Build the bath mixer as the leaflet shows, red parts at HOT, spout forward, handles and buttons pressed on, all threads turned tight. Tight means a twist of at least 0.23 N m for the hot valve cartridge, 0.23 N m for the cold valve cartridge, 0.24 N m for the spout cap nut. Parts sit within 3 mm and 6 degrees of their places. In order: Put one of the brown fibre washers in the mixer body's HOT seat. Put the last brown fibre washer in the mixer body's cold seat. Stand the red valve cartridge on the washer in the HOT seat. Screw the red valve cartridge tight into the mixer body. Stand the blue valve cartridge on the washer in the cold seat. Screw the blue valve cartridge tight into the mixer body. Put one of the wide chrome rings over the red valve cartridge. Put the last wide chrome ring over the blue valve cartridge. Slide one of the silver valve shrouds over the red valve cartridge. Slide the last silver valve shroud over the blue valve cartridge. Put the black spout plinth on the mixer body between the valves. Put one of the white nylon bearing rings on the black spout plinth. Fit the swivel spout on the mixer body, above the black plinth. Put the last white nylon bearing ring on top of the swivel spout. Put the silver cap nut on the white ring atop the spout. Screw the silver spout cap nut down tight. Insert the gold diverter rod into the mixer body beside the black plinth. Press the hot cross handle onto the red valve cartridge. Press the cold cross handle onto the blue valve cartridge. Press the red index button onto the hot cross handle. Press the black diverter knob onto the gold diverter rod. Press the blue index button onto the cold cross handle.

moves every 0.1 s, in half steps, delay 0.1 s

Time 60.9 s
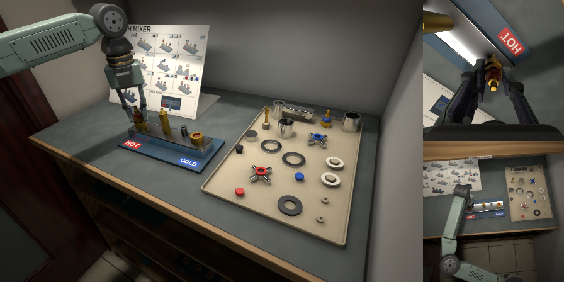C536 R440577398500600500401500489025e377530334

R501500502500606500500
R501500502500604500500
R501500502500606500500
R501500502500606500500
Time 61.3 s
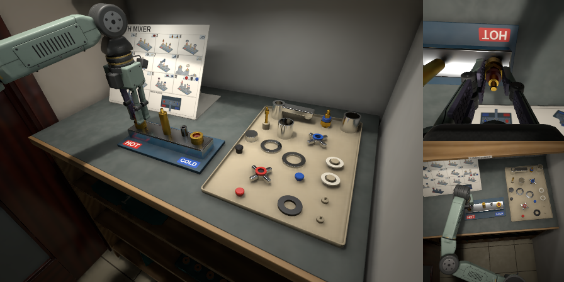C536 R440577398500600500421500562025e377535336

R501500502500606500500
R501500502500606500500e501510504
R501500502500604500500e502494499
R501500502500606500500
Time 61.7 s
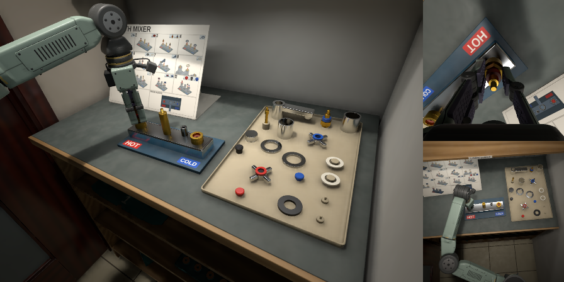C536 R440578398500600500486500599025e377536336

R503500500500608500500
R503500500500606500500e501502502
R502500499500604500500e499488496
R502500499500606500500
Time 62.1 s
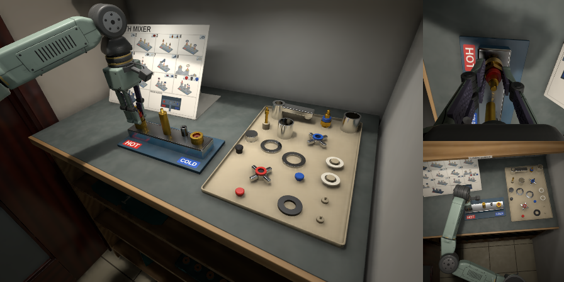C536 R440578398500600500560500580025e377536336

R502500499500604500500
R502500499500606500500e501502502
R502500499500594500500e502484496
R502500499500574500500
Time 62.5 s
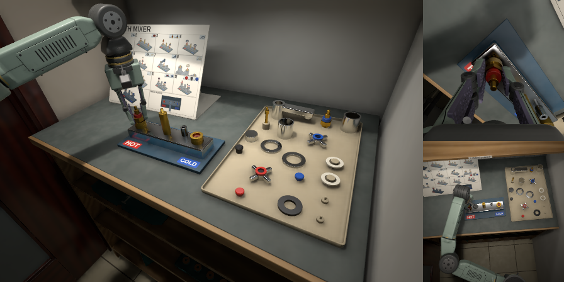C536 R440578398500600500598500517025e377536336

R502500499500548500500
R502500499500526500500
hold
hold
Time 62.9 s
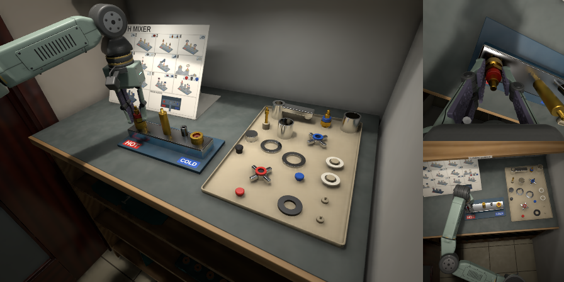C536 R440578398500600500599500490025e377536336

R500500500500504500510
hold
hold
hold
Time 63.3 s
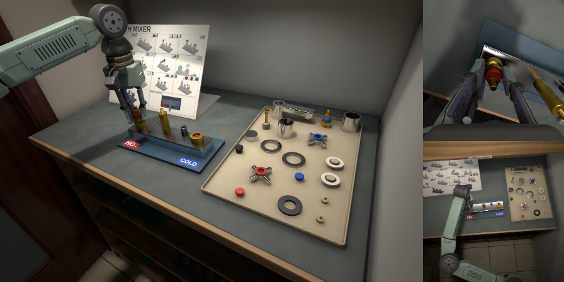C536 R440578398500600500599500488032e377536336

R500498500
R500486500
R500470500
R502450496500502500500
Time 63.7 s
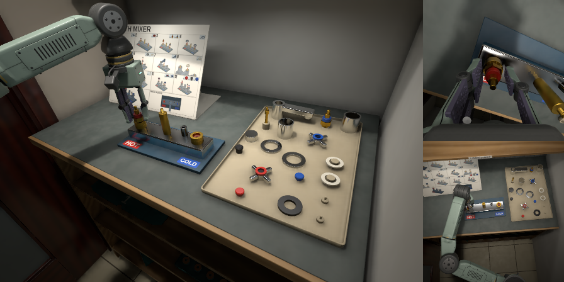C536 R440576398500600500599500488035e378535336

R505440494
R514448485500504500500
R526460474500506500500
R543472457500508500500
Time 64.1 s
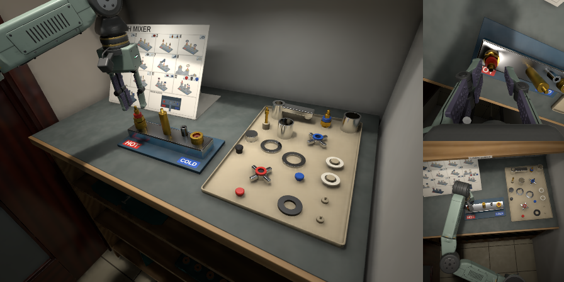C536 R442565396500600500599500486035e380530336

R557478442500508500500
R566490431498510501500
R571498424498510501500
R574504422500510500500e520484503
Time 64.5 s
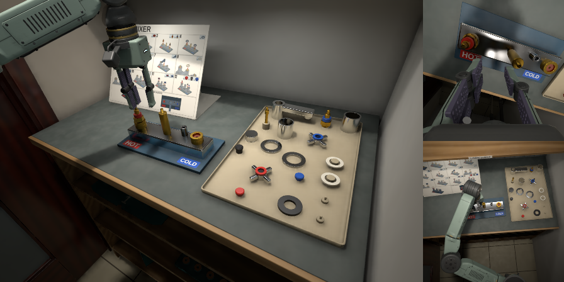C536 R454561383500600500598500479035e383527336

R574506422499510498500
R574508422499510498500
R578510420499510498500
R576510421499510498500
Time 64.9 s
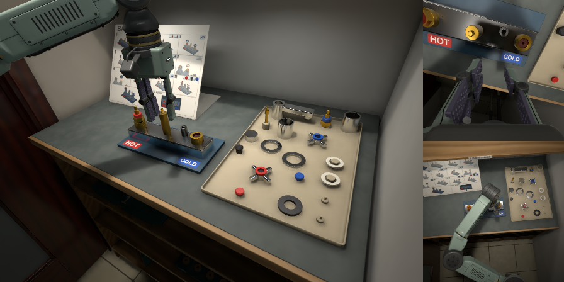C536 R470562366500600501596500472035e389524338

R574510422497510500500
R576510424498510501500e555484515
R576510421500512500500e560480511
R576508421499512498500e564502520
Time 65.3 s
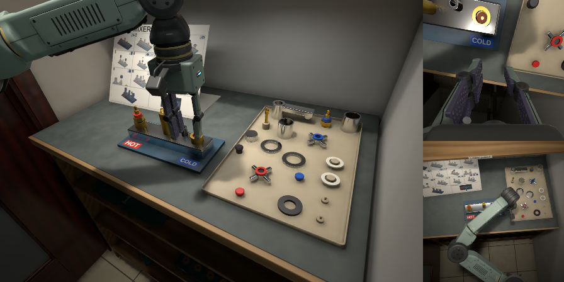C536 R486565349499600500594501465035e400521341

R574508422499510498500e574520528
R574510425499510498500
R569510431499508498500
R559506438500508500500
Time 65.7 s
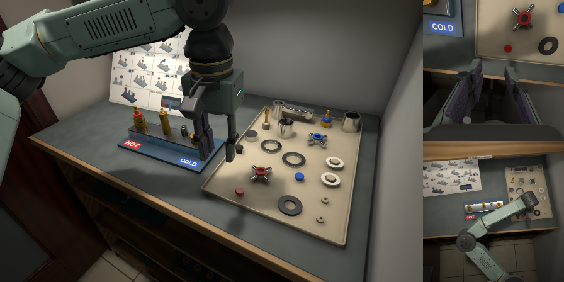C536 R502566333500600500590500457035e416523345

R547506449500506500500
R534504465499504498500
R522502476499504498500e527512507
R510500490e515514507
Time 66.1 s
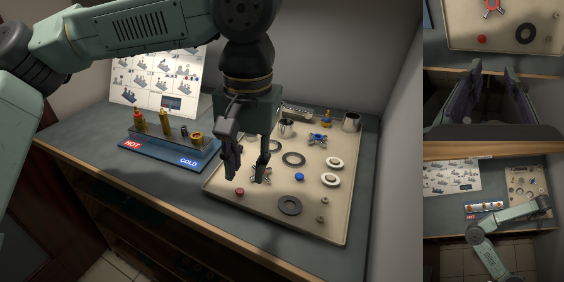C536 R511568323500600500589500454035e426522345

hold
R500500500
hold
B501500500
